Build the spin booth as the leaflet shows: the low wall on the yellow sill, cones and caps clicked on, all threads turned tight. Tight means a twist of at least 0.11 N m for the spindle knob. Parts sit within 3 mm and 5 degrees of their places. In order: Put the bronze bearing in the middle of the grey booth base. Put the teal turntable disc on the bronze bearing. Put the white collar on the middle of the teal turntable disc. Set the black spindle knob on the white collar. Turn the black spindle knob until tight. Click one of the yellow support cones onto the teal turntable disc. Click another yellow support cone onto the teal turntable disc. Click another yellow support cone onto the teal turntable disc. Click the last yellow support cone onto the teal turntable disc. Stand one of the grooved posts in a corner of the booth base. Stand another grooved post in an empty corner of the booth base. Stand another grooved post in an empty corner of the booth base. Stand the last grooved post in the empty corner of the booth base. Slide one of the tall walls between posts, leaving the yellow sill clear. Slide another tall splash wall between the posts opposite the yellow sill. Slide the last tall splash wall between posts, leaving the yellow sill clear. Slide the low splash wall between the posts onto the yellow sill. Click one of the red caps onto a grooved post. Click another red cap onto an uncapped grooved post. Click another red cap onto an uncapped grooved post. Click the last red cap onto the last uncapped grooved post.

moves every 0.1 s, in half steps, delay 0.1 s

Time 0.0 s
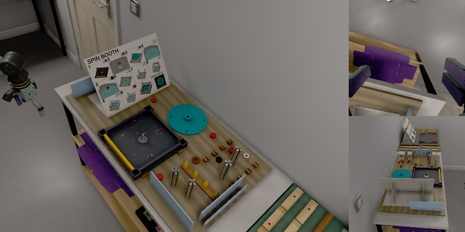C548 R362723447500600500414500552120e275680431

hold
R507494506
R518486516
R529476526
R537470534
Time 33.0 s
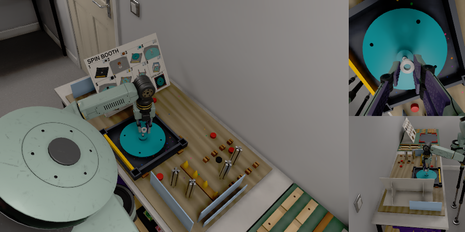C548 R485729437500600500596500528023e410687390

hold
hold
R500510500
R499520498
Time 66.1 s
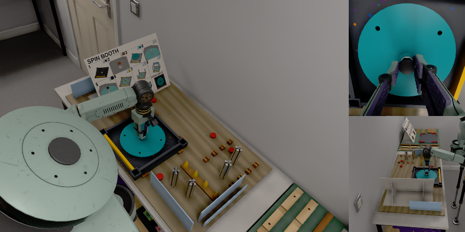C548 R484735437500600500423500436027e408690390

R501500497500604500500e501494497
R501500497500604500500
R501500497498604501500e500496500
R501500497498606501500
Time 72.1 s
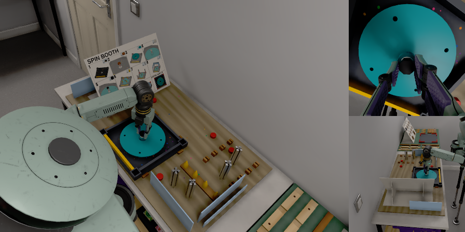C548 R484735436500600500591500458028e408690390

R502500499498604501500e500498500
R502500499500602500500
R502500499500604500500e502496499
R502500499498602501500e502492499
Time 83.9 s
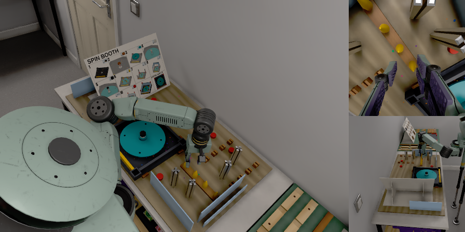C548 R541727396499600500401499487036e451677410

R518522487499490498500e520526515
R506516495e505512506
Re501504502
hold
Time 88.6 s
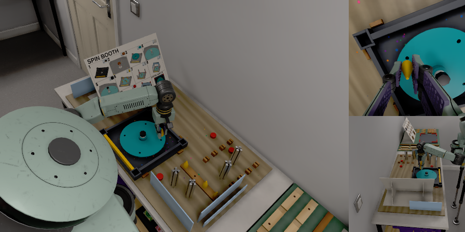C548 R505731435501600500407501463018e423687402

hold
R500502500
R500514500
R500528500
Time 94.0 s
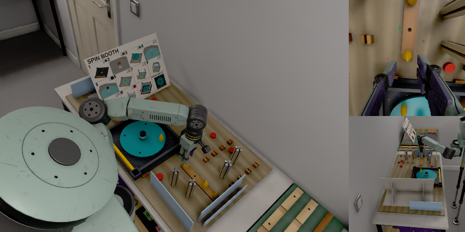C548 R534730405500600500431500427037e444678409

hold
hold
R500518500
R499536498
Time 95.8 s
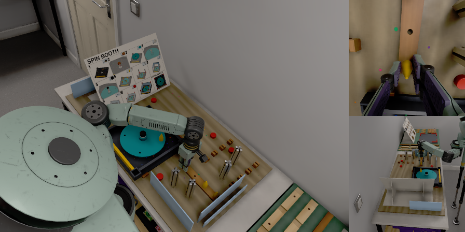C548 R534745404500600500431500427018e444686412

hold
hold
hold
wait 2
R500486500
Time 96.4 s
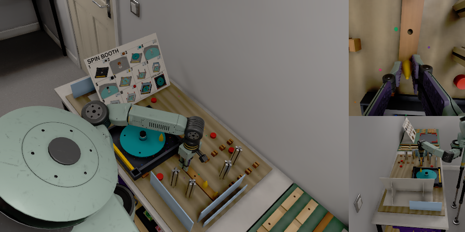C548 R534745404500600500431500427018e444686412

R500470500
R497448503
R491432509
R478428523
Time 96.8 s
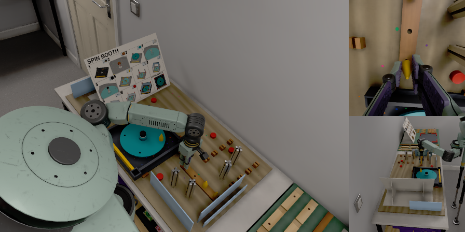C548 R534739404500600500431500427018e444683411

R463438540
R447454559
R435470571
R429484576
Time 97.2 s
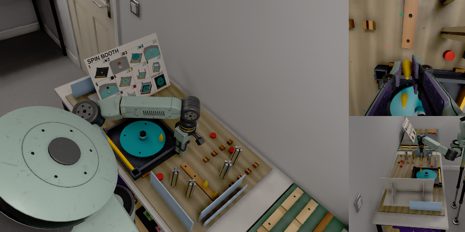C548 R527725413501600500431500427018e437680407

R427490577
R426494579
R426496579
R428498578
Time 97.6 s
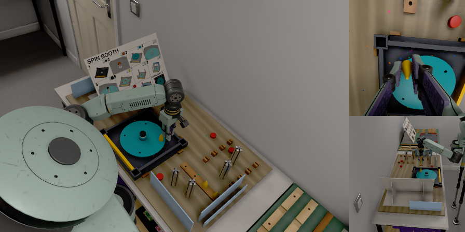C548 R511723429501600499431500427018e427684403

R428498578e477500484
R428504578e481480478
R431510575e483486481
R441524564e486506493
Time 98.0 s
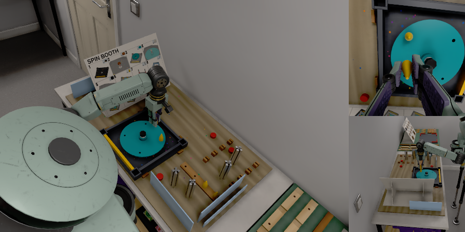C548 R495722446500600499431500427018e422684400

R455538551
R474540529
R489532514
R497518503
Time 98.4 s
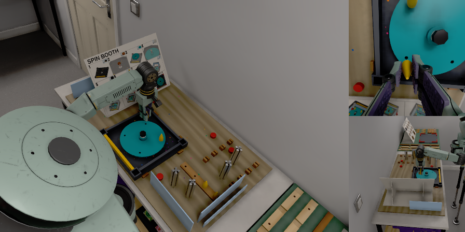C548 R486729457500600499431500427018e419687399

R500506500
hold
hold
R502514499
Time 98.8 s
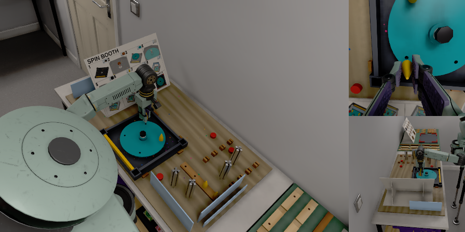C548 R485731458500600500431500427018e419688399

R501528502
R501534502
R501528502
R500522500
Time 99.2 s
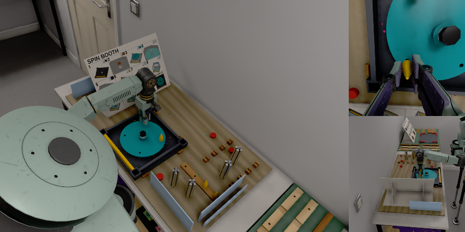C548 R486737458500600500431500427018e418691399

R500516500
R500514500
R500514500
R500512500496500500500
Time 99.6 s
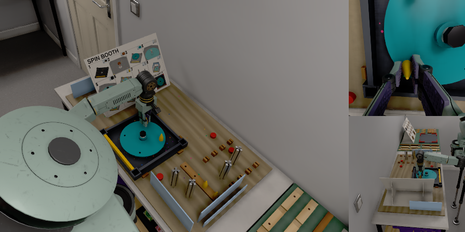C548 R485740458500600500431500427018e418693400

R501510502489500500500
R501514502
R501518502494500501500
R499520503
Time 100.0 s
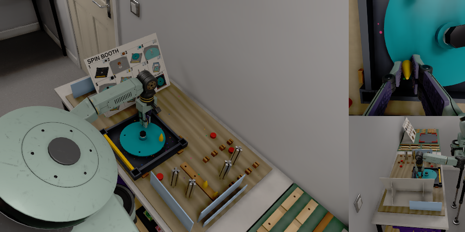C548 R486742458500600495431496428018e419694401

R498522501
R499518503
R499512503
R498504501504500500500
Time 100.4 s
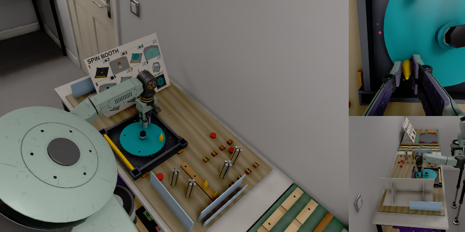C548 R486742458500600493431495428018e420694402

R500496500507500501500
R500488500509500500500
R500482500509500500500
R497484499
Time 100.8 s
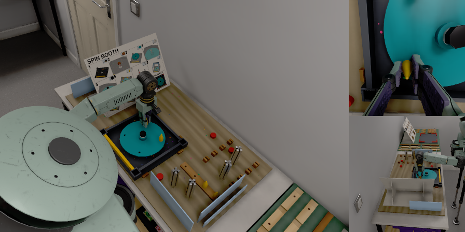C548 R486741458500600499431499427018e418693400

R500492500502500499500
R500496500
hold
hold
R500502500498500501500
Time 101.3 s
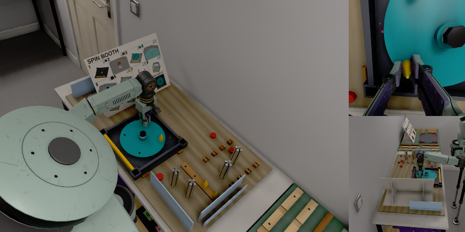C548 R486740458500600501431501427018e417692399

R498508501
R500508500
R500506500500500500516
hold
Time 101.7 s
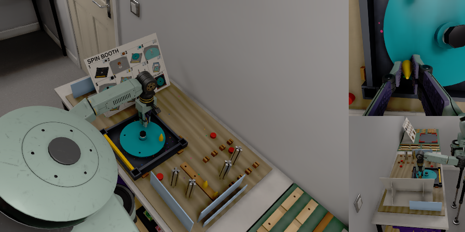C548 R485741458500600500431500427018e418693400

hold
hold
hold
hold
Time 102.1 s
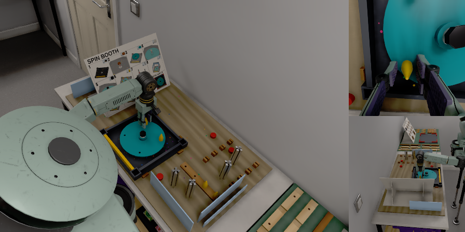C548 R485741458500600500431500427034e417693400

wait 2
R500480500
R500460500
R500444500
R501440497500500500503
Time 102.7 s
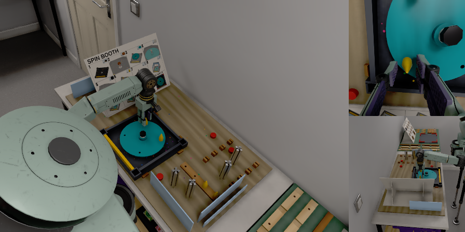C548 R485735458500600500431500427034e418691399

R507442492
R517454484
R535470465500498500500
R552486444
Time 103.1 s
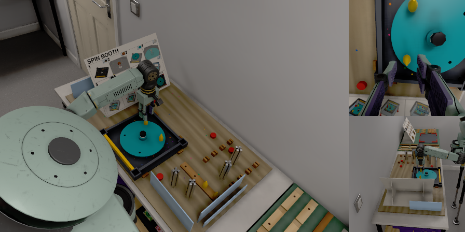C548 R488724455501600500432500427037e420685399

R565498429
R569506425500498500500
R572510422498496501500
R573510419
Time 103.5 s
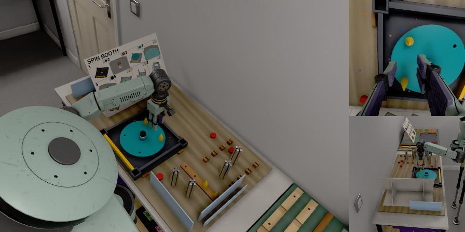C548 R502724440500600501433500426037e422682399

R570508422499498498500
R571508424499498498500
R571508424e541478514
R572508422500498500500e549480516
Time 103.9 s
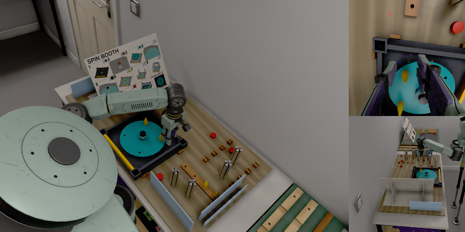C548 R517726423500600500434500425037e429679402

R572508422499496498500e555508530
R572508422e563512533
R573510423497498499500e569496526
R571508424500498500500e576502527
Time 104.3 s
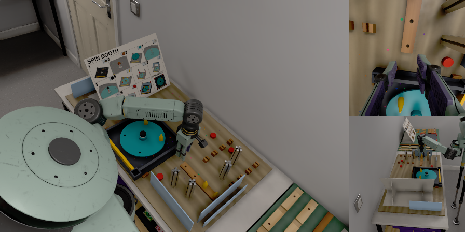C548 R532728406500600500436500423037e441678407

R571508424500496500500e581514529
R570510422e584504522
R562508433499498498500
R552504444e566504510
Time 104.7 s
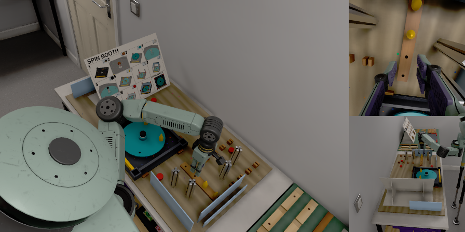C548 R547729390499600500437500422037e458678412

R537504460e554524513
R525504473e540524511
R512502488e517508503
R505500496
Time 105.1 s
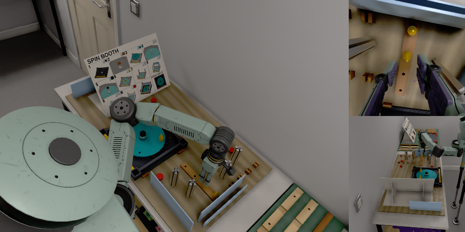C548 R554730382500600500438500422037e470680414

R500500500
hold
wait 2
R498518501
R498538501
